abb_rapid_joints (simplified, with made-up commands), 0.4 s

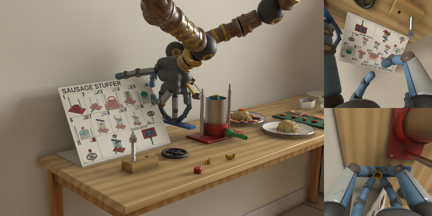R joints 16 54 -90 53 60 -69 -87, 749 -76 86, 0 0 -100, -63 77 0, 22, tips 0 -22 176, 20 -1 178, 0 20 177, -22 -1 177. L joints 59 73 -138 124 -12 -69 76, 621 224 263, 79 -2 -61, -52 51 -69, 32, tips 0 26 163, 146 0 157, 0 -25 162, -146 0 157. Torso joints 584. Base. Camera -421 1427 591, 62 -75 -24, -77 -64 0
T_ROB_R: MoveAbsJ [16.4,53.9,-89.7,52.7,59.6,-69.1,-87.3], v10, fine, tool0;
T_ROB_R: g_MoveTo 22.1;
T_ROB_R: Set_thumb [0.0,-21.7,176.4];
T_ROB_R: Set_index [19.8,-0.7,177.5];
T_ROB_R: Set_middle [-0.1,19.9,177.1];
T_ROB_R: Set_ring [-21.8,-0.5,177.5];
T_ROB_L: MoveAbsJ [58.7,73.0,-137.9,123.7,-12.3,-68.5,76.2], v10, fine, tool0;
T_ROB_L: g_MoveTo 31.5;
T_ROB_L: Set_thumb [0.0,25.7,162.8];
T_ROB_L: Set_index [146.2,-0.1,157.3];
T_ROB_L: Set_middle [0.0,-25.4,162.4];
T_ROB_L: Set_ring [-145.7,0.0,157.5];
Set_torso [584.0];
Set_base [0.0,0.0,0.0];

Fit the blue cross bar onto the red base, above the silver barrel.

T_ROB_R: MoveAbsJ [15.8,53.7,-89.8,51.7,60.0,-68.5,-87.7], v150, fine, tool0;
T_ROB_R: g_MoveTo 7.1;
T_ROB_R: Set_thumb [0.0,1.5,161.5];
T_ROB_R: Set_index [-18.0,0.3,149.6];
T_ROB_R: Set_middle [0.0,-17.1,149.9];
T_ROB_R: Set_ring [15.9,-0.2,150.3];
T_ROB_L: MoveAbsJ [58.7,72.6,-138.2,123.1,-12.8,-68.3,76.4], v150, fine, tool0;
T_ROB_L: Set_thumb [0.0,25.7,162.0];
T_ROB_L: Set_middle [0.0,-25.4,162.1];
Set_torso [626.2];
Set_base [0.1,-0.1,0.0];
